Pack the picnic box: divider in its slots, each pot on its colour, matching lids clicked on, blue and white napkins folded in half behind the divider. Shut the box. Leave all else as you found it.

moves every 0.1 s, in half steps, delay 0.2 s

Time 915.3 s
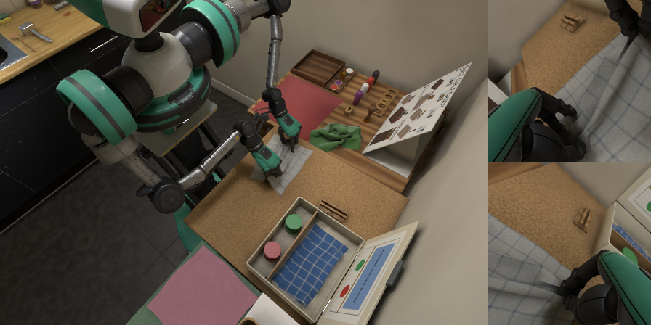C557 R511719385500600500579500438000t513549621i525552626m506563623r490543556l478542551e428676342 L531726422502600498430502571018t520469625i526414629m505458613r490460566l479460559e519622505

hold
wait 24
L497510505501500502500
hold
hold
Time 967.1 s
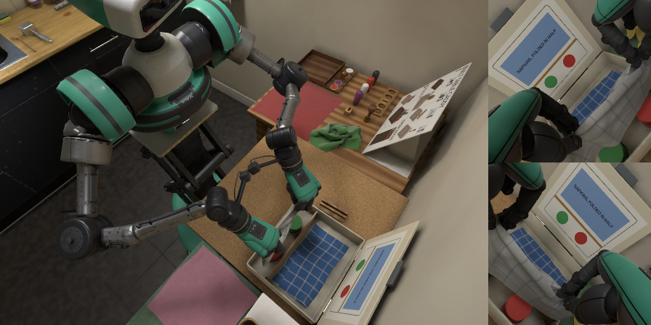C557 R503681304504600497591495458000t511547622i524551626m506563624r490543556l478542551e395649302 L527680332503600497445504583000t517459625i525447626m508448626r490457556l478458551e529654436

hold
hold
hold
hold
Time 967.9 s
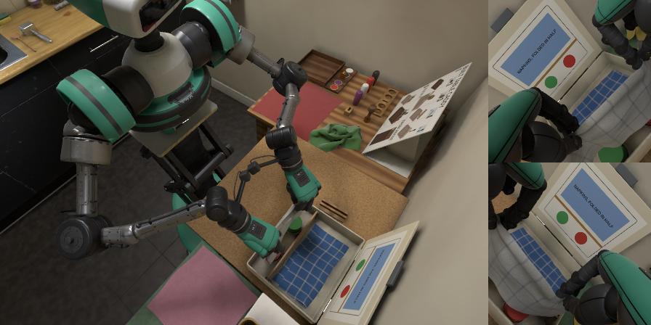C557 R503681304504600497591495458000t512547622i525550626m506564624r490543556l478542551e395649302 L527680332503600497445504583000t517459625i525447626m508448626r490457556l478458551e529654436

hold
hold
hold
R508520491503500503500 L508520493502500501500
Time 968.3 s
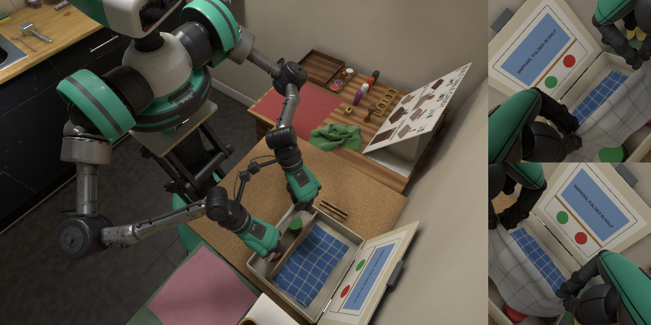C557 R503681304504600497591495458000t512547622i525550626m506564624r490543556l478542551e395649302 L527680332503600497445504583000t517459625i525447626m508448626r490457556l478458551e529654436

R518542482504500505500 L518540484503500503500
R527554478504500505500 L527554478504500505500
R532554474503500503500t504506498i497493497m500499499 L532556474504500505500
R531554472503500503500t505508497i497492497m500498499 L531556472503500503500
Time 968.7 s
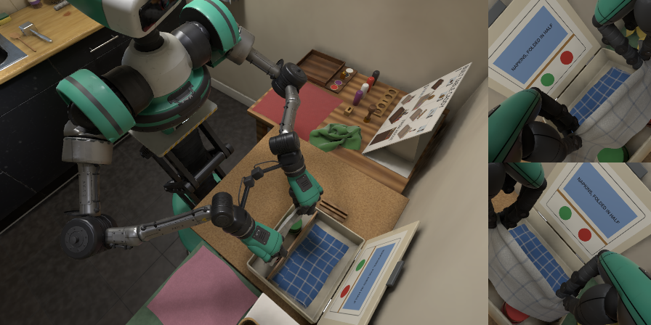C557 R506687301501600499591499458000t512547622i525550626m506564624r490543556l478542551e398651303 L530687329501600499445501584000t517459625i525447626m508448626r490457556l478458551e528655434

R531554472503500503500t505510496i496491496m500497499 L531554472
R531552472t505511496i496490496m500496499 L531552472501500502500
R533550472500500500500t505513495i496489496 L533550472
R533546470501500502500t505514494i496488495m500496498 L535546471501500502500
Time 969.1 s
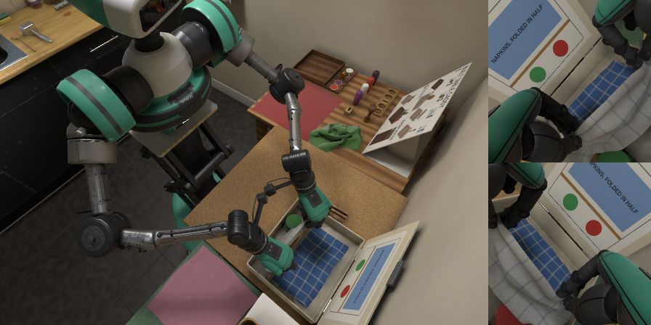C557 R513699296498600502591502458000t511548622i524551626m506562623r490543556l478542551e405654305 L537699324499600501445498584000t517459625i525447626m508448626r490457556l478458551e525656429

R535542469m499496499 L533542472501500502500
R535538469500500500500e540498509 L533538472
R533534470500500500500 L533534472500498500500
R531530470 L533530472
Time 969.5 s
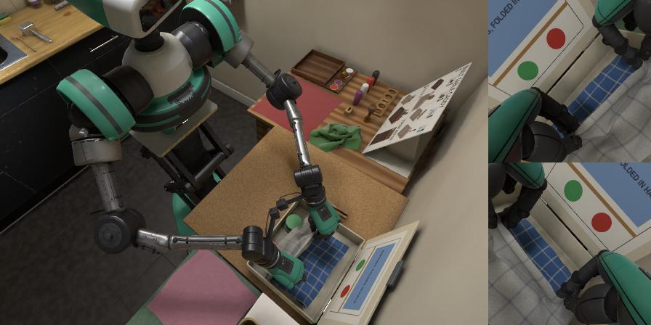C557 R521709289497600503591504458000t511549622i524551626m506562624r490543556l478542551e414655308 L545709317497600502445496583000t517459625i525447626m508448626r490457556l478458551e522656422

R531528472 L534528474499500498500
R530526473 L532526474
R528524475497500497500 L530524475497500497500
R526524476 L527522478
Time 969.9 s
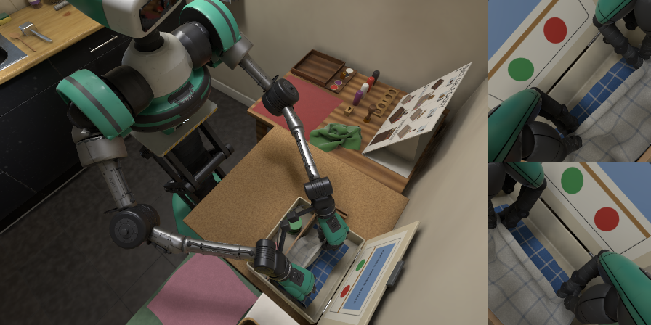C557 R526714284497600503591505459000t511549622i524551626m505562624r490543556l478542551e423655311 L550714312497600503445496583000t517459625i525446626m508448626r490457556l478458551e518653413

R523522479497500497500 L525522480497500497500
R520520482496500495500 L520520482497500497500
R516520485 L517520487496500495500
R508514491 L510510493
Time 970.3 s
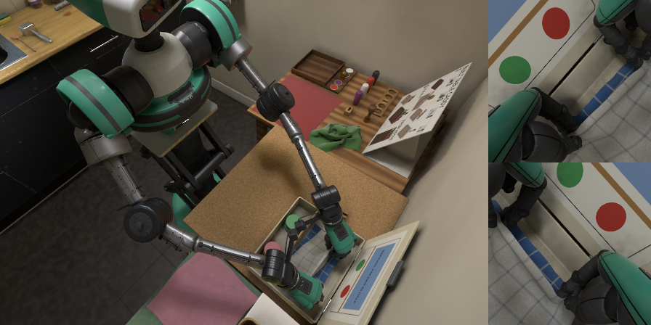C557 R531719280499600502591502459000t511549622i524551626m505562624r490543556l478542551e430654315 L555719308498600501445498583000t517459625i525447626m508448626r490457556l478458551e513650404

R503504497498502499500t506511496i497490496m500497499 L505504496
R499498498t506513495i496489496m500496499
R499498498t506514494i496488495m500496498
Rm500495498
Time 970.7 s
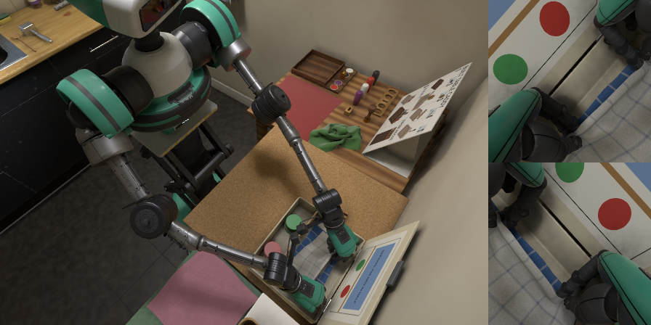C557 R533721279500600500591500458000t511549622i525551626m506562624r490543556l478542551e432654316 L557721306500600500445500584000t517459625i525447626m508448626r490457556l478458551e510648400

L501500502
hold
R500500500t506513494i496488495 Lt500479491i497511496m497511494
R498502501501500502500t505504498i498496498m500498499r499499502l501499502 L499502502501500502500t500488495i498504498m498504497r500501502l500500501
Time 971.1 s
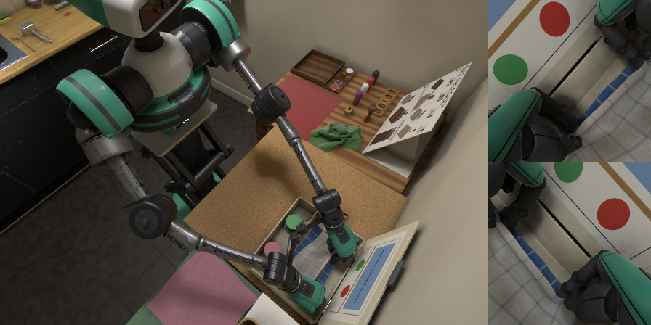C557 R532721279500600500591500458000t511549622i524551626m506562624r490543556l478542551e432654316 L557721307500600500445500584000t517459625i525446626m508448626r490457556l478458551e510648401

R497502503503500503500t504487502i500509501m500503501r500498507l501499503 L497502503t499504499i499492500m499492499r500501504l501502505e509496502
R495504504t504477503i500517501m501506502r500499506l501498505 L497504505503500503500t498515500i500486500m500486500r500502508e508494500
R495502506503498503500t505475503i500517500m501506502r500499504 L497502505t498518500i499487499m500483500l501502506e506496500
R497502505501498502500i499512499r500500502 Lt499514501i500490500l500501504
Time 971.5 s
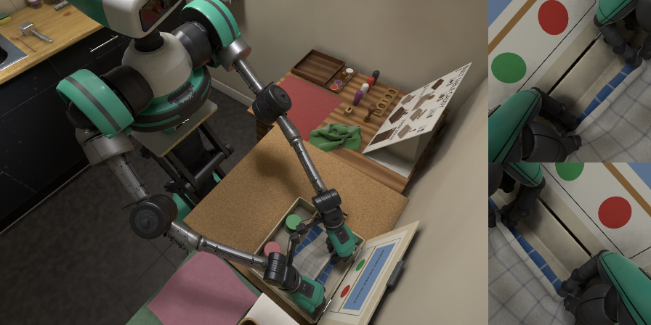C557 R532721279499600501591502458006t514540623i524558626m506564625r490541561l479541554e432654316 L556721307499600501445498583006t516462624i524440626m507442625r490459560l479460555e511647401

R499496502498500499500t500494500i499504499r500500502l500500502 L496496501498500499500t500505500i500496500m500495500r500500502
R500492500494500493500t499500500r500500502l500500502 L500490500494500493500i500499500r500500502l500500502
R501484498490500488500r500500502 L503482497490500488500
R505468496487500485500l500500502 L505470494487500485500
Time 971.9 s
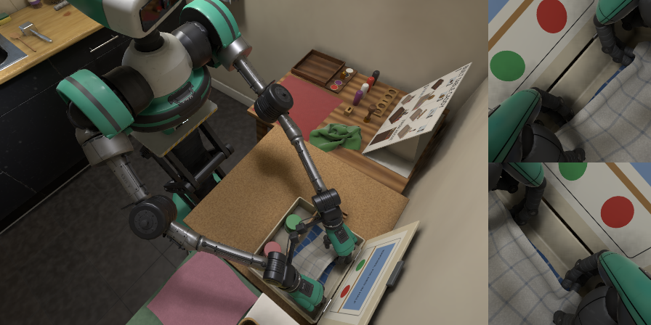C557 R532721279500600500591500458029t515524625i523569626m507568626r490541564l479540557e431655315 L556721307500600500445500583028t515475624i524431625m507432625r490460565l479461559e513649404

R506452498487500485500r500499501 L503454495488500487500
R503434497493500490500r500499501 L502436499491500490500
R499430498496500495500r500499501l500500501 L500432500
R500454500 L500454500498500499500
